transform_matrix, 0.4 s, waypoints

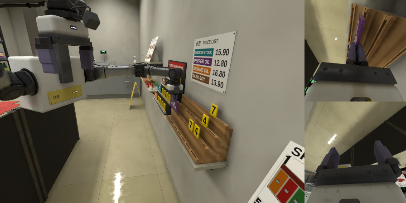R 519 -294 421, 0 0 -100, 0 -100 0, 94. L 644 344 165, 0 0 -100, 85 53 0, 5. Base. Camera 849 -563 454, -35 88 -31, 93 38 2
right matrix: 1.000 0.000 0.001 0.519 0.000 -1.000 0.001 -0.294 0.001 -0.001 -1.000 0.421; gripper: 0.094
left matrix: -0.530 0.848 0.001 0.644 0.848 0.530 -0.001 0.344 -0.002 0.001 -1.000 0.165; gripper: 0.005
base: 0.000 0.000 0.000

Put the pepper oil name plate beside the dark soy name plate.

right matrix: 1.000 0.001 0.000 0.518 0.001 -1.000 0.001 -0.294 0.000 -0.001 -1.000 0.421
left matrix: -0.529 0.848 0.004 0.579 0.848 0.529 0.005 0.381 0.002 0.007 -1.000 0.192; gripper: 0.006
